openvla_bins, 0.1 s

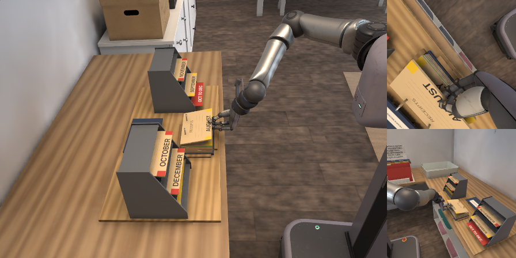R 66 -20 1152, -94 22 26, 34 72 61, 1, tips 14 32 104, 21 46 105, 7 45 105, -9 32 49. Base. Camera 1561, -6 -77 -64

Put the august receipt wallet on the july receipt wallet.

134 125 130 126 137 128 19 128 126 128 128 129 128 128 129 128 128 128 128 128 128 128
